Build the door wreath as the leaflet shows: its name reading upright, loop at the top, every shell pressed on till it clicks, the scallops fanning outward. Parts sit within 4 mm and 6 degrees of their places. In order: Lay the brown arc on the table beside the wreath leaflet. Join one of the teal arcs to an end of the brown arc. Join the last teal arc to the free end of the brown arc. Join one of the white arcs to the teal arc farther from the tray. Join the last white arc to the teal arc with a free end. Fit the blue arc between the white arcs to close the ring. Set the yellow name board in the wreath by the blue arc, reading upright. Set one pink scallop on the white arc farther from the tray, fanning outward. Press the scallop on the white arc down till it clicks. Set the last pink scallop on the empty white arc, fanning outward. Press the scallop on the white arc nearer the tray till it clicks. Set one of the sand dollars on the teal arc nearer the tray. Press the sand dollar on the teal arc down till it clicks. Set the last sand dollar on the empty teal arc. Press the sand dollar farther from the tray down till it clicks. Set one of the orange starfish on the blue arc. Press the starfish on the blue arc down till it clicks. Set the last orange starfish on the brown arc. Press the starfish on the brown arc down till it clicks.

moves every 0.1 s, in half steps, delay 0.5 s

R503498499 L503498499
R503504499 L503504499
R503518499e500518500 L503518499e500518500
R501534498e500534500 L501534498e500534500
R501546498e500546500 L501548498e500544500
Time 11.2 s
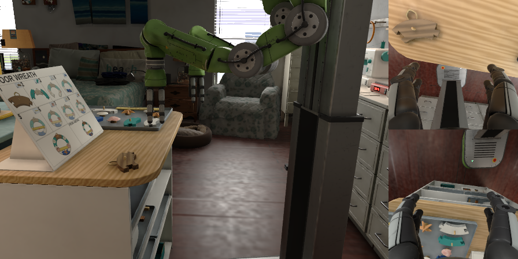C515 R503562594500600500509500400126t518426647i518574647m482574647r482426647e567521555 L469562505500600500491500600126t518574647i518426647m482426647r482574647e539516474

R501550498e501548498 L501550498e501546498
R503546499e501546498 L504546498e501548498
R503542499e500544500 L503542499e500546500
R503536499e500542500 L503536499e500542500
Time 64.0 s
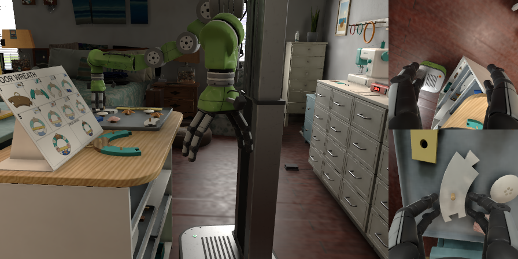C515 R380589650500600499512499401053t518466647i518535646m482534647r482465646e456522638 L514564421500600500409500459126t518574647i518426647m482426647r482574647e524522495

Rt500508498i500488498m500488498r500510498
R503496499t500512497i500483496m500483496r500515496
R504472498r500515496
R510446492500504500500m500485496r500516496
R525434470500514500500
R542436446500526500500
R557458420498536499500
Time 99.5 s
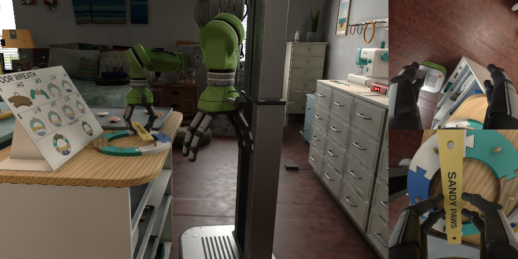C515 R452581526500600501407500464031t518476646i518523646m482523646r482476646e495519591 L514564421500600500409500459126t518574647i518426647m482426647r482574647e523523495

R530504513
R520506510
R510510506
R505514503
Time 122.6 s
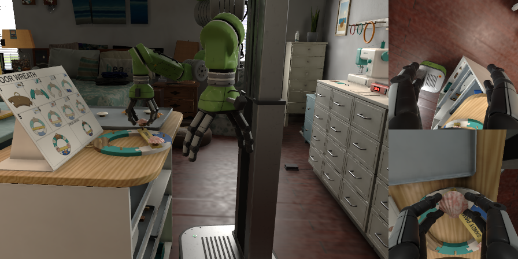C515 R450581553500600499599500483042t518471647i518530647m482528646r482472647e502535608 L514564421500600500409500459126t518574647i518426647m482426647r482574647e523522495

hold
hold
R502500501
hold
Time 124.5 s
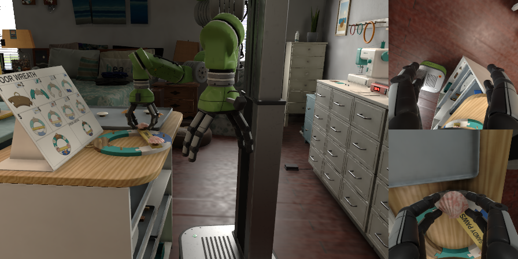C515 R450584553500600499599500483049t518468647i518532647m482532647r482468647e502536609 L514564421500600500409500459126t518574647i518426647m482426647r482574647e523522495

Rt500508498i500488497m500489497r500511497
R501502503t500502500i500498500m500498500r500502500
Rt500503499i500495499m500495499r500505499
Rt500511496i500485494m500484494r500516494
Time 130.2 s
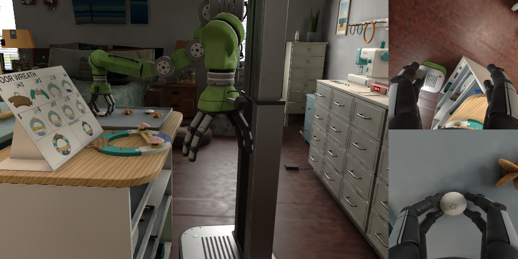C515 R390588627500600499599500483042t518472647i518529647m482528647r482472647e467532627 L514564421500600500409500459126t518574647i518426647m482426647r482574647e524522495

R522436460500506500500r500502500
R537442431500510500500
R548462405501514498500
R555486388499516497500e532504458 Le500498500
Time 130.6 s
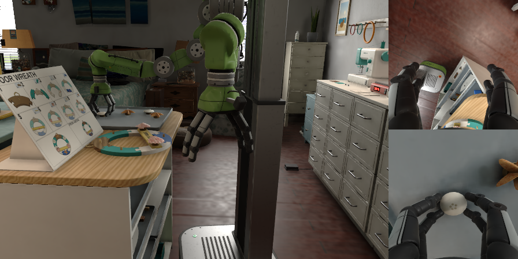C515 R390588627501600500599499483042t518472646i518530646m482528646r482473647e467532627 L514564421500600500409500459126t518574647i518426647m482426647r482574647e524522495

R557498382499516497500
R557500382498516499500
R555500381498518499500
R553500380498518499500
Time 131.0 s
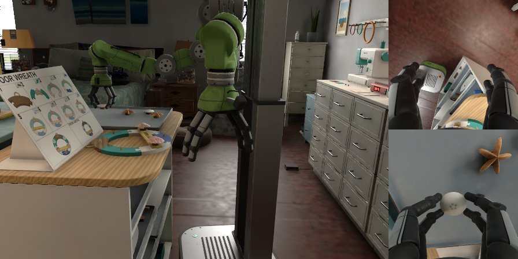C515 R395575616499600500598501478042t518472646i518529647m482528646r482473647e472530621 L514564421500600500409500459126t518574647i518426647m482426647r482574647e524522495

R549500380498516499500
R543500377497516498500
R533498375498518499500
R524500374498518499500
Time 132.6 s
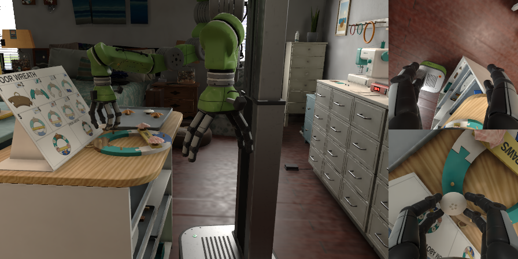C515 R418580535501600500582499443042t518472646i518529647m482528646r482473647e475521587 L514564421500600500409500459126t518574647i518426647m482426647r482574647e524522495

hold
R511500516
R522502529
R524504533
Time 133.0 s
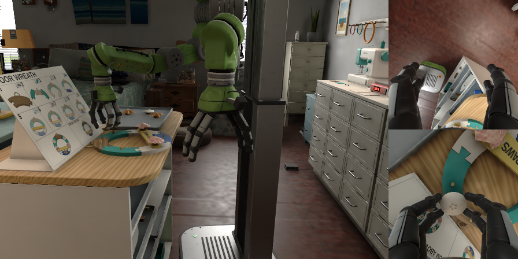C515 R418580535500600499583499444042t518472646i518529647m482528646r482473647e475522587 L514564421500600500409500459126t518574647i518426647m482426647r482574647e524522495

R522504529500498500500
R515506521
R507510511
R502512504
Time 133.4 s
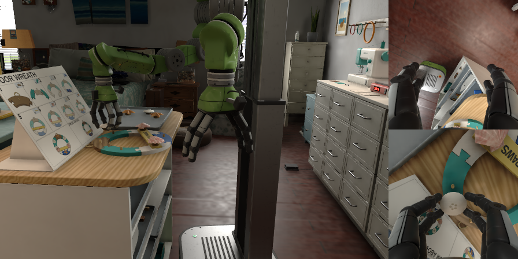C515 R420580538500600499582499443042t518472646i518529647m482528646r482473647e478524590 L514564421500600500409500459126t518574647i518426647m482426647r482574647e524522495

R501514503
R502514501
R503514502
hold
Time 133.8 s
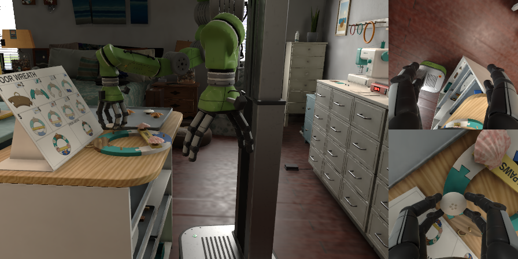C515 R423582542500600499583500444042t518472646i518529647m482528646r482473647e481527594 L514564421500600500409500459126t518574647i518426647m482426647r482574647e524522495

R502502504
hold
hold
Ri500498500m500498500
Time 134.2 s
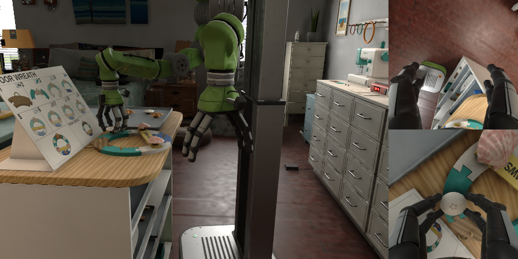C515 R423585542500600500583499444042t518472646i518529647m482528646r482473647e481528594 L514564421500600500409500459126t518574647i518426647m482426647r482574647e524522495

Rt500501500i500499500m500499500r500501500
Rt500499500i500501500m500501500r500499500
Rt500498500i500501500m500501500r500498500
Rt500498500i500502500m500502500r500497500
Rt500498500i500503500m500503500
Ri500502500r500498500
Ri500501500r500498500
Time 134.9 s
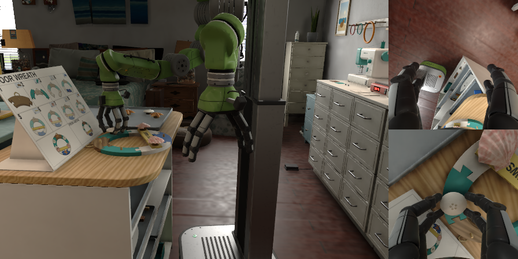C515 R423586542500600499583499444043t518472647i518530647m482528647r482472647e481528594 L514564421500600500409500459126t518574647i518426647m482426647r482574647e524522495

R502496501t500499500
R502486501
R502476501t500503500i500497500m500497500r500503500
R503476502t500509500i500491500m500492500r500509500
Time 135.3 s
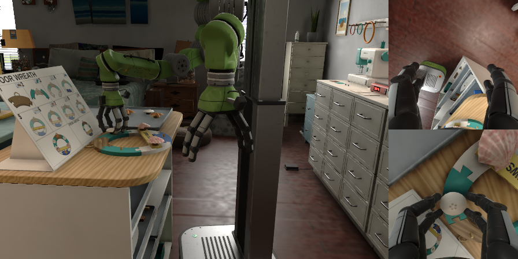C515 R423586542500600499583499444048t518469647i518532647m482531647r482469647e481528594 L514564421500600500409500459126t518574647i518426647m482426647r482574647e524522495

R502480504t500512500i500488500m500488500r500512500
R501484503t500512500i500488500m500488500r500512500
Rt500503499i500495499m500495499r500505499
Rt500513495i500481493m500481493r500519493
R503502502t500503500i500496500m500496500r500503500
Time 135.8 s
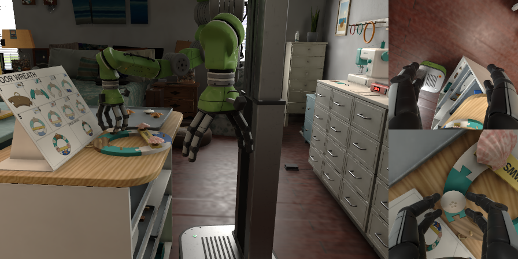C515 R423582542500600499583499444046t518470647i518531647m482531647r482470647e481527594 L514564421500600500409500459126t518574647i518426647m482426647r482574647e524522495

Rt500508498i500489497m500489497r500512497
Rt500496502i500505503m500505503r500494503
Rt500497502m500504502
Rt500496502
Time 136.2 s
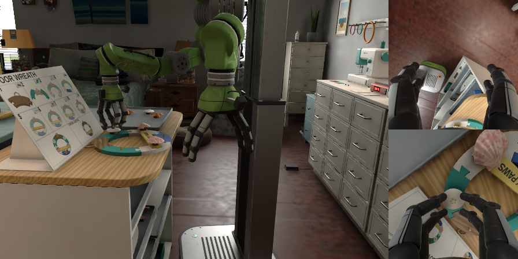C515 R423580542500600499583500444023t518481646i518520646m482519646r482481646e481526594 L514564421500600500409500459126t518574647i518426647m482426647r482574647e524522495

R501500503r500497501
R501504503
R502510501
R502512501
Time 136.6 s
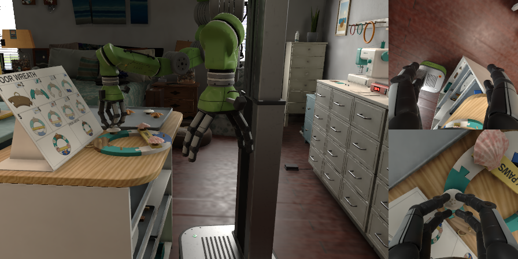C515 R424581542500600499583499444010t518487645i518512645m482512645r482489645e481526594 L514564421500600500409500459126t518574647i518426647m482426647r482574647e524522495

R502512501
R502514504
R502518504
Ri500500501
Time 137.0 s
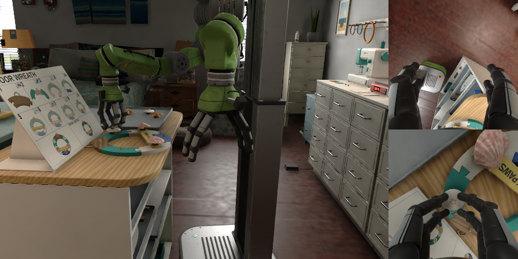C515 R423581542500600500583499444016t518484647i518516646m482516646r482484646e481526594 L514564421500600500409500459126t518574647i518426647m482426647r482574647e524522495

hold
hold
R502476504t500499501i500501502m500502501r500498501
R503442507t500498501
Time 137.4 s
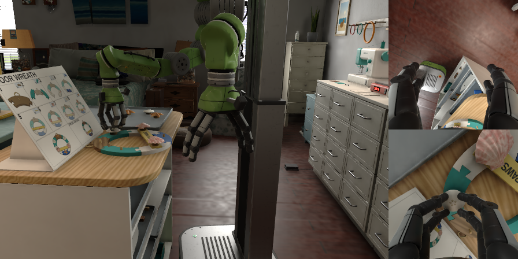C515 R423583542500600499583500444016t518484646i518516646m482516646r482484646e481527594 L515564421500600500409500459126t518574647i518426647m482426647r482574647e524522495

R501444526t500499500i500501500m500501500
R505476554500498500500t500498500i500502499m500502500r500498500
R507494586500496500500t500493500i500507499m500507500r500493500
R507498609500496500500t500488500i500513500m500513500r500488500
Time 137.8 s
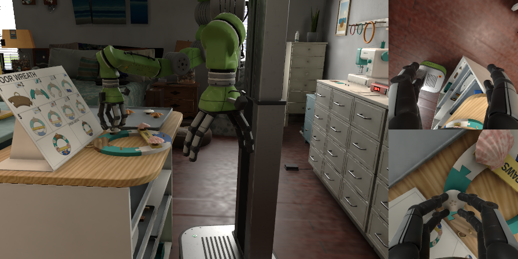C515 R424582542500600499583499444016t518484646i518516646m482516646r482484646e481526594 L515564421500600500409500459126t518574647i518426647m482426647r482574647e524522495

R507500621501496498500t500484500i500516500m500516500r500484500
R505500624501496498500
R504500621501496498500
R504500621503496499500
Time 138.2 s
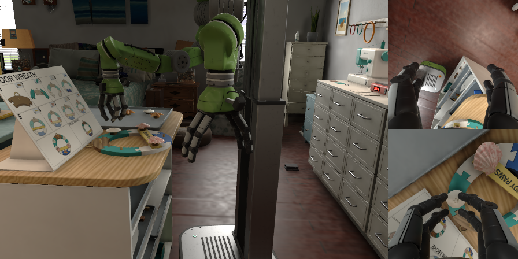C515 R424574550500600499584500445020t518482647i518518647m482518647r482482647e484526600 L514564421500600500409500459126t518574647i518426647m482426647r482574647e524522495

R506498622502496501500
R508498623502494501500
R507500625503494499500
R505500624
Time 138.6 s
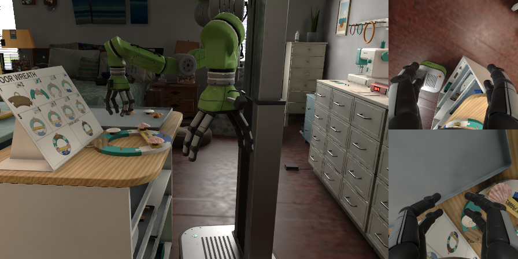C515 R424574575500600498585499447051t518466647i518533647m482533647r482467647e491530613 L514564421500600500409500459126t518574647i518426647m482426647r482574647e524522495

R504500621501496498500
R506500622
R506500622502496501500
R506500622502494501500
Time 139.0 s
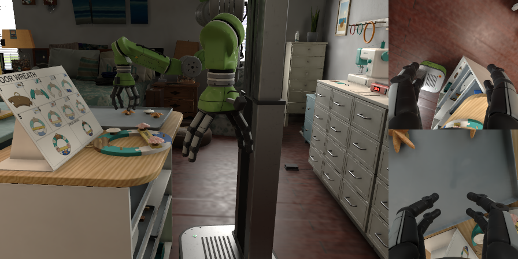C515 R425574601500600499587500451054t518465647i518535647m482535647r482465647e498532622 L514564421500600500409500459126t518574647i518426647m482426647r482574647e524522495

R506498622
R506500615503496499500
R506500592
R503498565502498501500
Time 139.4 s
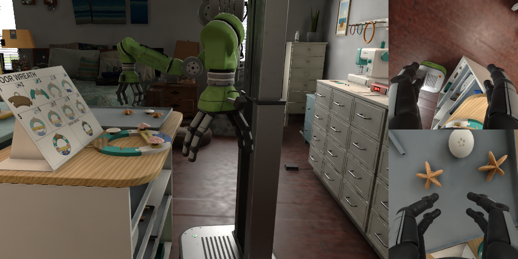C515 R426574626501600498588499453054t518465647i518535647m482535647r482465647e500533627 L514564421500600500409500459126t518574647i518426647m482426647r482574647e523522495

R502498536502498501500
hold
hold
hold
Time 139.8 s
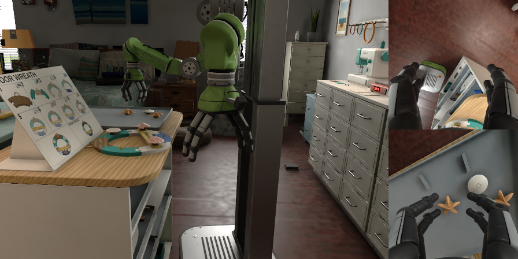C515 R427574651501600498590499456054t518465647i518535647m482535647r482465647e497534633 L514564421500600500409500459126t518574647i518426647m482426647r482574647e524522495

B499503500
B495513500
B490526500
B486538500
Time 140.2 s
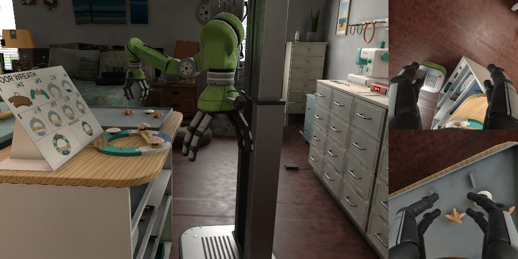C515 R427574657501600499590499457054t518465647i518535647m482535647r482465647e496534634 L514564421500600500409500459126t518574647i518426647m482426647r482574647e523522495

B483547500
B481551500
B481550500
B484545500
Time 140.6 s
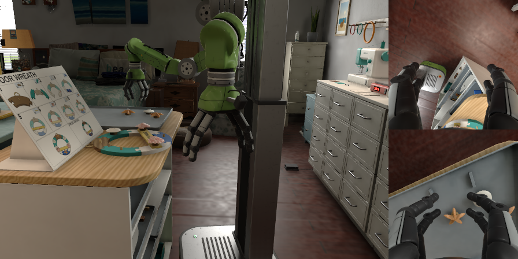C515 R428575655501600499590499457054t518465647i518535647m482535647r482465647e499534629 L515563419500600499409500459126t518574647i518426647m482426647r482574647e526522490

B487535500
B492523500
B496510500
hold
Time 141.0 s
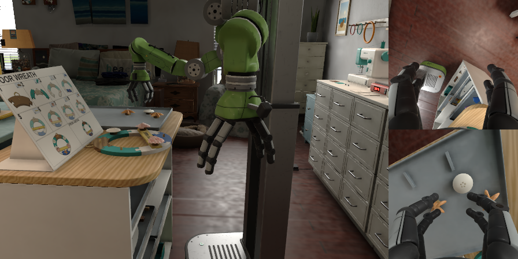C515 R438574633500600500590500457054t518465647i518535647m482535647r482465647e509534609 L526564398500600500409500459126t518574647i518426647m482426647r482574647e536522470

hold
hold
hold
hold
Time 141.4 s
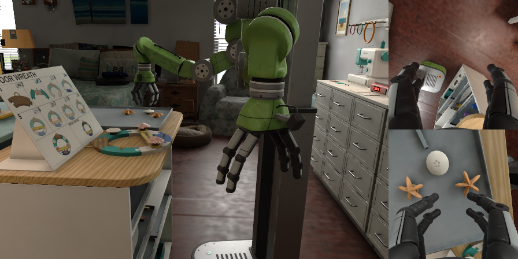C515 R444574620500600500590500457054t518465647i518535647m482535647r482465647e513534598 L532564385500600500409500459126t518574647i518426647m482426647r482574647e540522460

hold
hold
hold
hold
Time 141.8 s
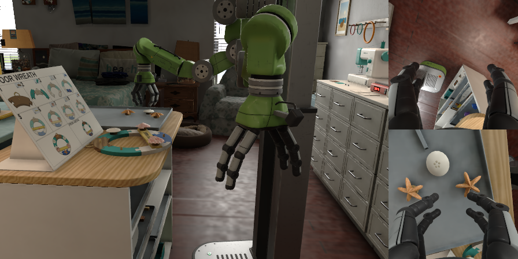C515 R443575622501600499590499457054t518465647i518535647m482535647r482465647e513534599 L531564386500600500409500459126t518574647i518426647m482426647r482574647e540522460

R502500532
R503500560500498500500e488494521
R505506582500496500500e484494527
R506512592500496500500
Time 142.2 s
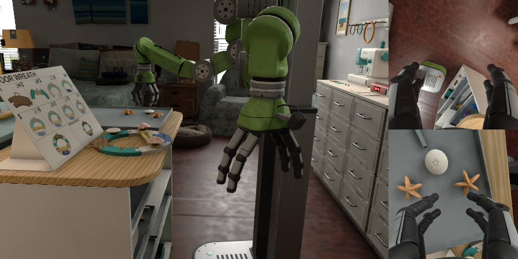C515 R444574621500600499590499457054t518465647i518535647m482535647r482465647e513534598 L531564385500600500409500459126t518574647i518426647m482426647r482574647e540522459

R505522578
R503526553502498501500
R503520525
R503506507
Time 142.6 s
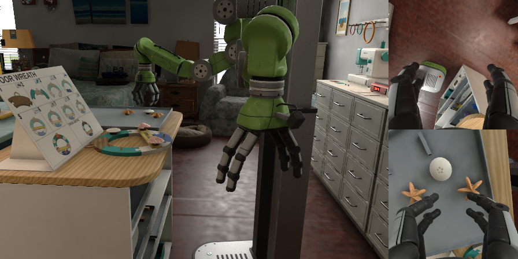C515 R444574629501600499591499458054t518465647i518535647m482535647r482465647e511533602 L531564386500600500409500459126t518574647i518426647m482426647r482574647e540521459

hold
hold
R502500501
hold
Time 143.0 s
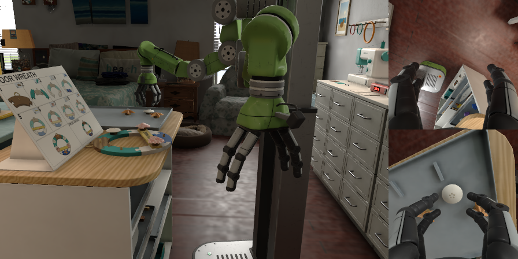C515 R444579644501600498592498460054t518465647i518535647m482535647r482465647e508535607 L531564386500600500409500459126t518574647i518426647m482426647r482574647e540522459

hold
hold
hold
hold
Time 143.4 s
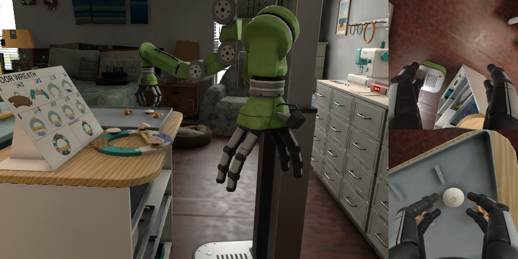C515 R444580644501600499592499460054t518465647i518535647m482535647r482465647e508535607 L531564386500600500409500459126t518574647i518426647m482426647r482574647e540522459

hold
R503498499
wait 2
R502500501
hold
